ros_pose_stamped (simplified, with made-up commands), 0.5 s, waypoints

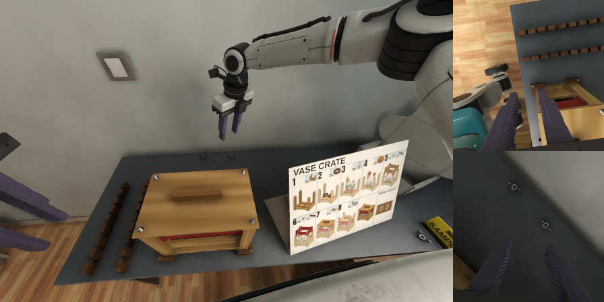R 588 -119 212, 13 7 -99, 49 -87 0, 53. L 281 240 328, 0 0 -100, 99 -14 0, 30. Base. Head -12 46. Camera 149 -17 580, 68 -15 -72, -21 -98 0
right_pose: {position: {x: 0.5880, y: -0.1187, z: 0.2121}, orientation: {x: -0.965, y: -0.250, z: -0.071, w: 0.016}}
right_gripper: {position: 0.0526}
left_pose: {position: {x: 0.2810, y: 0.2400, z: 0.3285}, orientation: {x: 0.754, y: 0.657, z: 0.000, w: 0.001}}
left_gripper: {position: 0.0300}
base: {forward: 0.0000, left: 0.0000, turn_left: 0.000}
head: {pan: -0.211, tilt: 0.803}

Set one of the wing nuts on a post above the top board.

right_pose: {position: {x: 0.6384, y: -0.1450, z: 0.1260}, orientation: {x: -0.992, y: -0.070, z: -0.107, w: 0.006}}
left_pose: {position: {x: 0.2808, y: 0.2402, z: 0.3280}, orientation: {x: 0.754, y: 0.657, z: 0.000, w: 0.000}}
